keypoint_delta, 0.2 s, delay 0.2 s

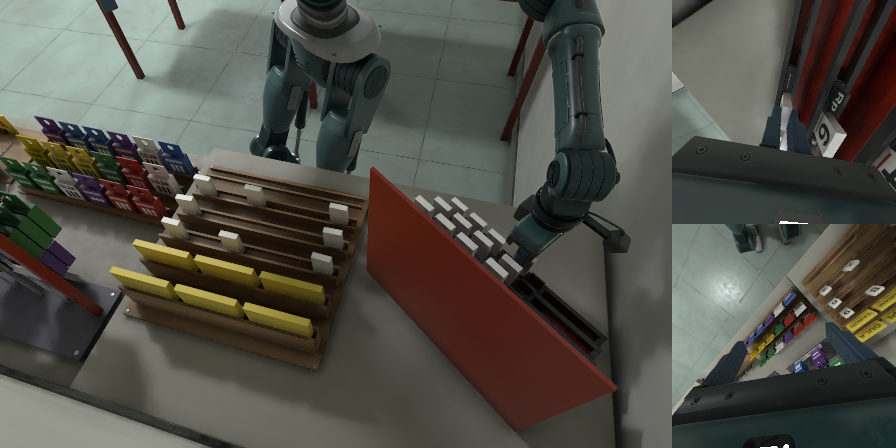R -390 320 655, 0 100 0, 65 0 -76, 110. L 290 626 339, 1 100 1, -80 1 -60, 10. Base. Camera 695, -4 84 55, 100 4 0

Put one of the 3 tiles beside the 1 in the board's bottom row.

L500510500507501507492501495 B500500500
